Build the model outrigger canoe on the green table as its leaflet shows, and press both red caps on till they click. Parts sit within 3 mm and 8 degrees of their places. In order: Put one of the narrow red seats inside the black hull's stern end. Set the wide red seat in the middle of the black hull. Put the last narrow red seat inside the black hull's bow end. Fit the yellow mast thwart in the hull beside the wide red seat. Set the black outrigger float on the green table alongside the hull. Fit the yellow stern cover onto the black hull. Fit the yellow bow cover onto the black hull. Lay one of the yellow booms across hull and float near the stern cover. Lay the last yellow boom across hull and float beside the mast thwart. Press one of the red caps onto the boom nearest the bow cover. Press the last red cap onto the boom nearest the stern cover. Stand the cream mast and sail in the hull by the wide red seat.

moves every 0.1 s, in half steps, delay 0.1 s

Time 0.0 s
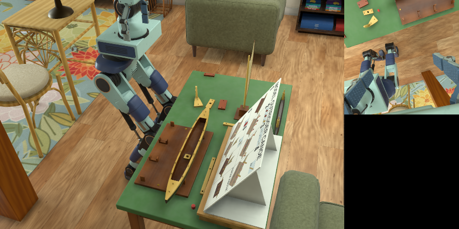C540 R459649554501600500461501408138e430565635

hold
B500499500
B501495501
B503490501
B505485501
B506480502
B507476503
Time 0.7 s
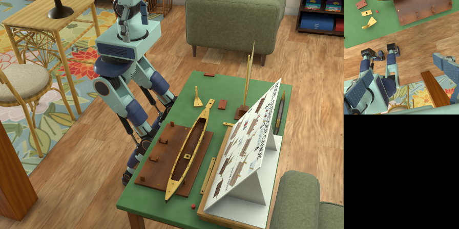C540 R459649550501600500461500408138e430565631

B508472503
B509469503
B509467504
B510465504
B511464504
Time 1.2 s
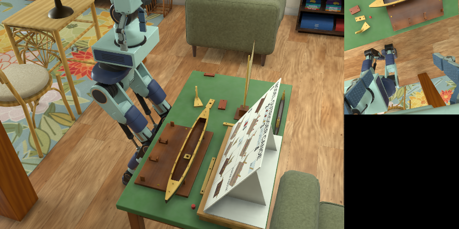C540 R458649534501600500462501407138e428565615

B511463504
B510463504
B510464504
B510466504
B509469504
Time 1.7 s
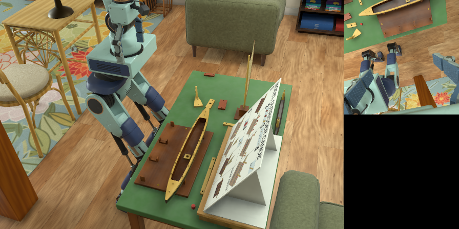C540 R457649514501600500464501407138e426565594

B508471503
B507475502
B506479502
B505483502
B504488502
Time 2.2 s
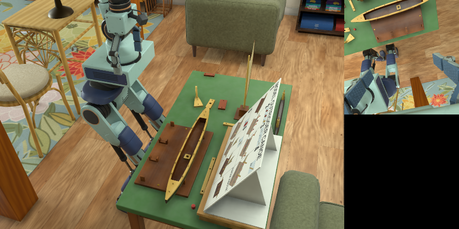C540 R457649499501600500465501406138e425565579

B502493501
hold
hold
hold
hold
